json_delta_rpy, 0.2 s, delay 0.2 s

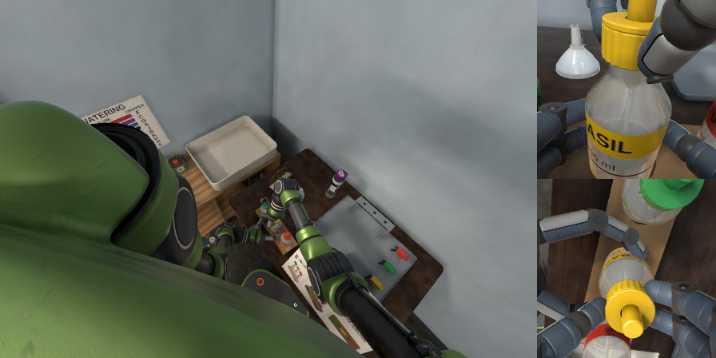R 385 166 143, 5 -1 -100, 99 -10 5, 26, tips 0 -21 145, 12 22 146, -12 22 145. L 383 167 72, 85 -44 -29, -46 -89 1, 48, tips 0 32 145, 12 -33 147, -12 -34 146. Base. Camera 91 36 1043, 45 26 -86, 50 -87 0

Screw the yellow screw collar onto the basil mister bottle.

{"right": {"grip": 0.23, "thumb": {"thumb_x": 0.0, "thumb_y": -6.4, "thumb_z": 1.2}, "index": {"index_x": 0.0, "index_y": 5.7, "index_z": 1.4}, "middle": {"middle_x": 0.0, "middle_y": 6.8, "middle_z": 1.2}}, "left": {"grip": 0.27}}
